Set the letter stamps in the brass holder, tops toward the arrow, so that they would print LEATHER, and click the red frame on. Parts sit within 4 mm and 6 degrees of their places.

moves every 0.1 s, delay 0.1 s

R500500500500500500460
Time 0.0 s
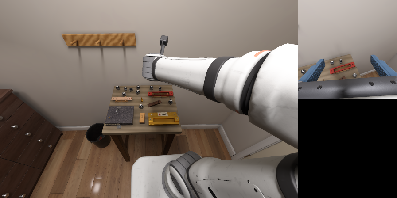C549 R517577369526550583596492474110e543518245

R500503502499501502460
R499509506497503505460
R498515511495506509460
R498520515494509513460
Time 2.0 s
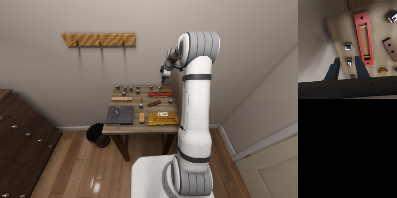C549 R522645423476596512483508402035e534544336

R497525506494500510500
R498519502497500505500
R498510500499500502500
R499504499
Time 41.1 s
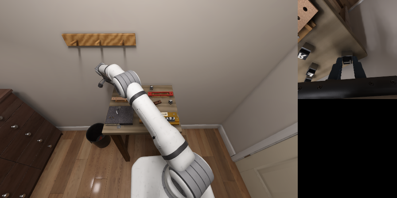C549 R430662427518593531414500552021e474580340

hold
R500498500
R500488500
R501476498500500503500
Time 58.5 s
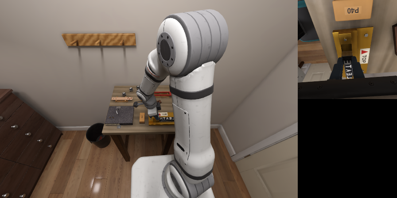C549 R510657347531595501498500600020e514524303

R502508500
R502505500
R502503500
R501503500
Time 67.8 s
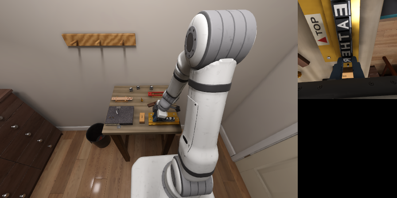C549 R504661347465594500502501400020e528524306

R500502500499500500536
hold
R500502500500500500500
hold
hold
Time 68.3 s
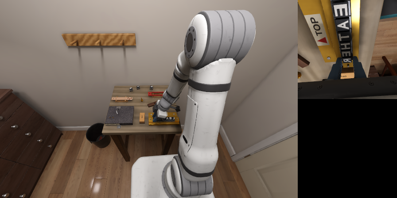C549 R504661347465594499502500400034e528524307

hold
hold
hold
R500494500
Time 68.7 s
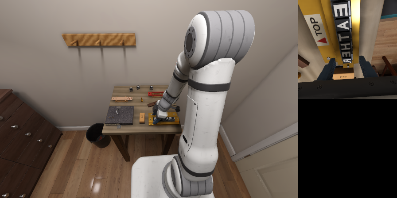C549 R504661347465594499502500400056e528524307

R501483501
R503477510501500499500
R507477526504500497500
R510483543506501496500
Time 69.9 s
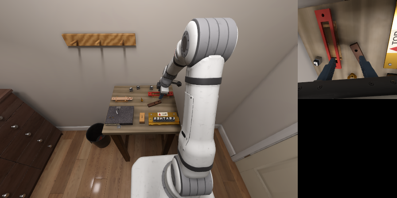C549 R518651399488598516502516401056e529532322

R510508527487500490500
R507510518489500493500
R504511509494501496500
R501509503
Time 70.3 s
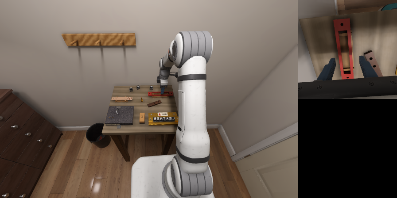C549 R521655408499600500502500400056e527542334

R500504501500500499500
hold
hold
hold
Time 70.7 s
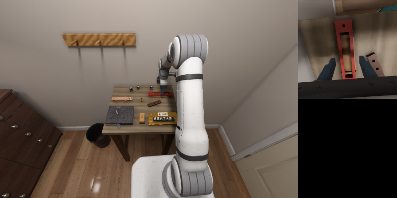C549 R521656408500600500502500400056e527543335

R499505500
R498511500
R498515501
R498514501
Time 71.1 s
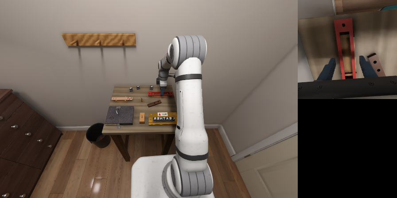C549 R520660409500600500502500400056e527545337

R499513501
R500512500
R501508500
R500505500
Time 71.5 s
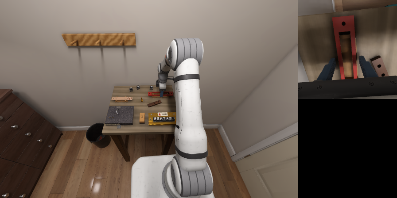C549 R520665409500600500502500400056e526547339

R500502500
hold
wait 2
R500500500500499500460
R500500500500499500460
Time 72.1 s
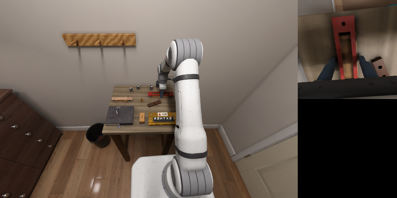C549 R520666409500600500502500400056e526548339

R500500499500500500460
R500500499500501500460
R500499500500500500460
R500499500500500500490
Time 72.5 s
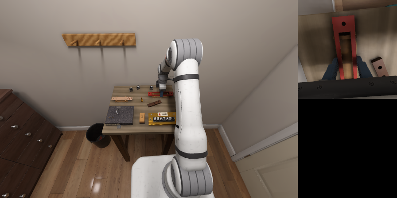C549 R520666409500600500502500400041e526548339

R500498500500500500490
R500488500501500500490
R500478498502500500500
R500471488507500501500
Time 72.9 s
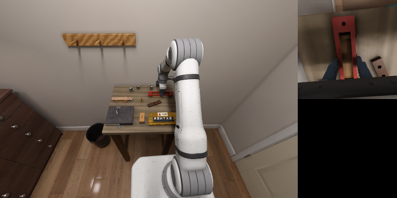C549 R520663409500600501502501400041e526545337

R500470475512500501500
R501476458514500501500
R501486447513500501500
R501495441508500501500
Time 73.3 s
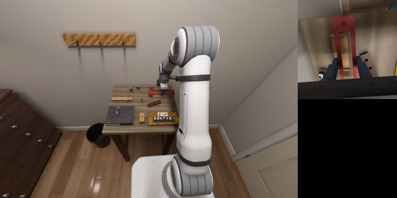C549 R521653396498598518502518402041e528529317

R501498439
R501500438495500500500
R502501439489500499500
R502503445487500499500
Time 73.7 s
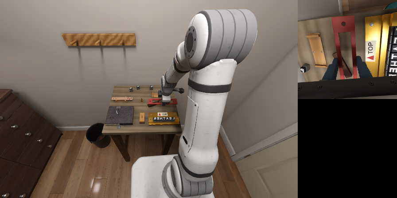C549 R521652370498598519502519402041e528521301

R501505452487500499500
R500508462490500499500
R500511472492500499500
R501513483
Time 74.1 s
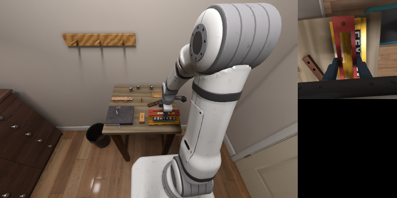C549 R522655351500600503502503400041e528520298

R501512493498500500500
R500507498
hold
hold
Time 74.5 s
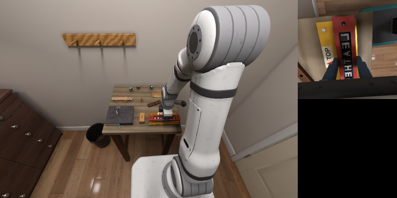C549 R522659347500600500502500400041e528521300

hold
R500502500
R500504500
R500505500
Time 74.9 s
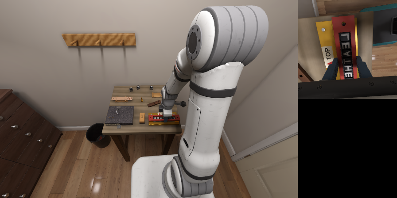C549 R522660347500600500502500400041e528522301

R500505500
R500504500
R500504500
R500504500
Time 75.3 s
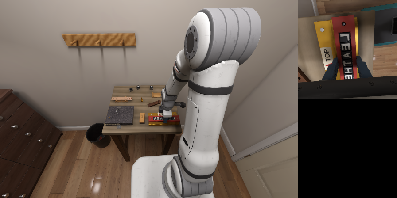C549 R522662348500600500502500400041e527523304

R500503500
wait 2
R500504500
R500506500
R500509500
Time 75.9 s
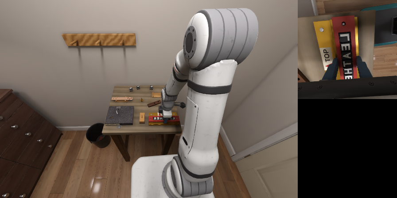C549 R522663348500600500502500400041e527523305

R500510500
R501512500
R501513500
hold
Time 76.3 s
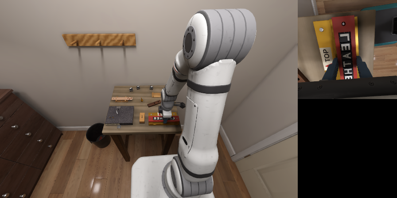C548 R522663348500600501502501400041e527523306

hold
R501509500
R501505500
R501501500
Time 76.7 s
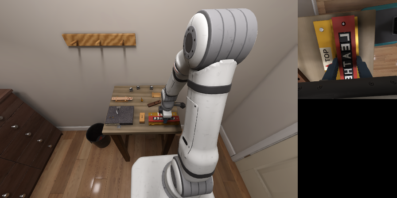C549 R522663348500600501502501400041e527523304

R501499500
hold
hold
R501499500500500500519
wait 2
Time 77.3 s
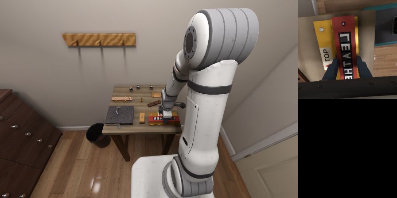C549 R522663347500600501502501400041e527523304

hold
hold
hold
R500499500
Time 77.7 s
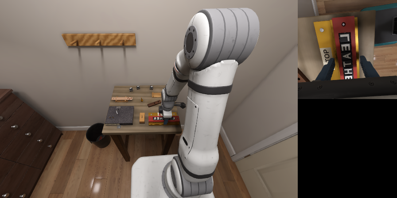C549 R522662348500600501502501400060e527523304

R500493500
R500485500
R500475500501500500500
R500467501503500501500
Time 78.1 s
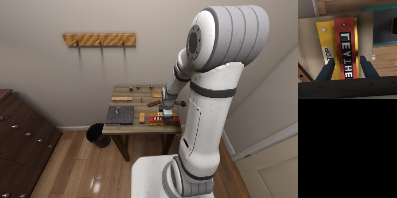C549 R522656347500600501502501400060e528520297

R499461502508500501500
R500459503512500501500
R500461503514500501500
R500467503513500502500
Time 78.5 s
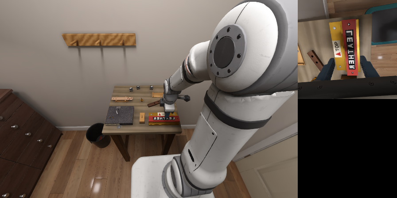C549 R522640349498599517502517401060e531515276

R499476503511500502500
R499484503508500501500
R500492502505500500500
hold
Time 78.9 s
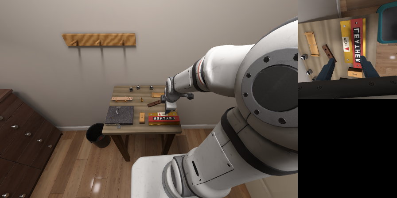C549 R522632350496596529502529404060e532515264

R500500500
hold
hold
hold
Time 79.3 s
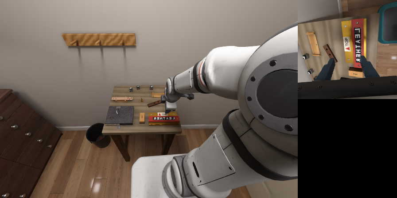C549 R522632350496595530501530404060e532515264

hold
hold
hold
hold
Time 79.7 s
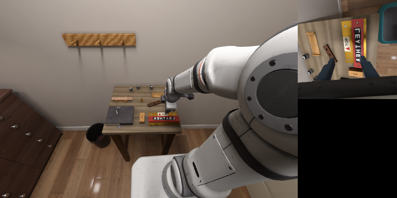C549 R522632350496595530501530404060e532515264

done
